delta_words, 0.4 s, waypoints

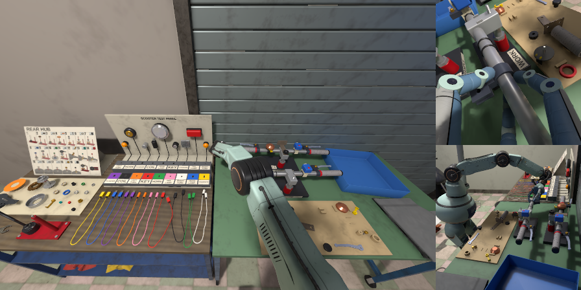R 207 626 504, 83 48 -27, -55 64 -54, 26, tips 0 -30 147, 14 8 147, -14 9 147. Base. Camera 739, 0 64 77, 100 0 0

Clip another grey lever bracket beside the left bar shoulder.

R right 7 down 1 tipaway 0 close 16t500507498i494495496m505496497 B500500500
